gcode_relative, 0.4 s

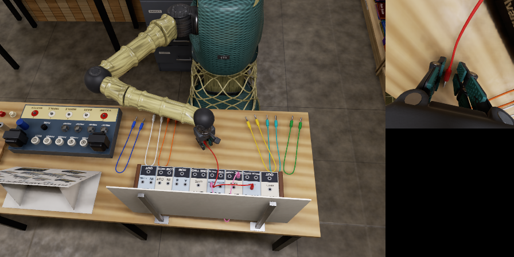R 636 -67 872, -2 -1 -100, 56 -83 0, 28. Base. Camera 1233 19 2160, -46 -10 -88, -8 99 -7

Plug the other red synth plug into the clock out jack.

G91 G1 X0.8 Y0.5 Z-10.2 A-0.1 B0.0 C0.2 S27.9
